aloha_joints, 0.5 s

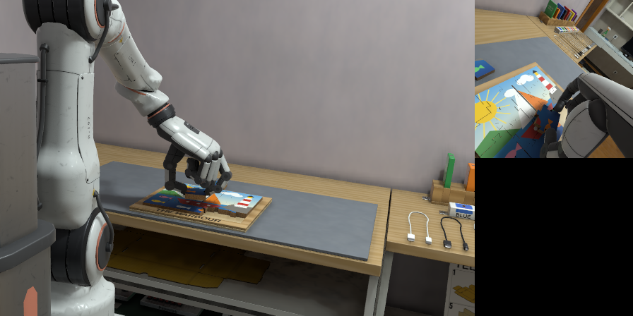R joints -12 -6 122 -63 77 84, 508 -39 51, 4 1 -100, 26 -96 1, 23, tips 24 36 155, 24 98 157, 9 64 89, -15 61 80, -31 59 73. Torso joints 310. Base. Camera -592 -445 434, 93 27 -24, 29 -95 8
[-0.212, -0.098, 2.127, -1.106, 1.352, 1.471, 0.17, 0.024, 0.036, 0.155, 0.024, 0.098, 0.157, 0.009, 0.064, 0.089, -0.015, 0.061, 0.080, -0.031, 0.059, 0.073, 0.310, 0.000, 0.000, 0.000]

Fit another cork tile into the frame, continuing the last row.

[-0.123, -0.068, 2.131, -1.128, 1.474, 1.579, 0.06, 0.025, 0.050, 0.150, 0.026, 0.084, 0.151, 0.009, 0.064, 0.089, -0.015, 0.062, 0.079, -0.030, 0.059, 0.073, 0.310, 0.000, 0.000, 0.000]
